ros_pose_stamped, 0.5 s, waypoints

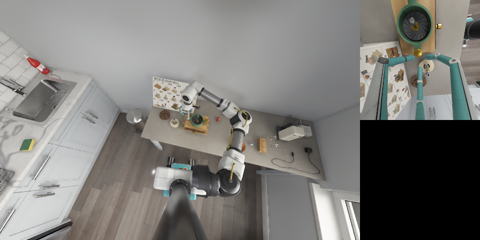R 494 0 171, 0 0 -100, -73 68 0, 36, tips 0 -24 200, 21 12 200, -21 12 199. Base. Camera 42 -1 1078, 40 5 -91, 11 -99 0
pose: {position: {x: 0.4943, y: 0.0004, z: 0.1708}, orientation: {x: 0.401, y: -0.916, z: -0.002, w: 0.001}}
gripper: {position: 0.0357}
thumb: {thumb_x: 0.0000, thumb_y: -0.0241, thumb_z: 0.1996}
index: {index_x: 0.0212, index_y: 0.0120, index_z: 0.1996}
middle: {middle_x: -0.0209, middle_y: 0.0122, middle_z: 0.1993}
base: {forward: 0.0000, left: 0.0000, turn_left: 0.000}

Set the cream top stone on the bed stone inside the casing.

pose: {position: {x: 0.4802, y: 0.1027, z: 0.1356}, orientation: {x: 0.288, y: -0.958, z: -0.001, w: 0.003}}
gripper: {position: 0.0356}
thumb: {thumb_x: 0.0000, thumb_y: -0.0240, thumb_z: 0.1997}
index: {index_x: 0.0213, index_y: 0.0122, index_z: 0.1996}
middle: {middle_x: -0.0208, middle_y: 0.0120, middle_z: 0.1993}
base: {forward: 0.0000, left: 0.0001, turn_left: 0.000}
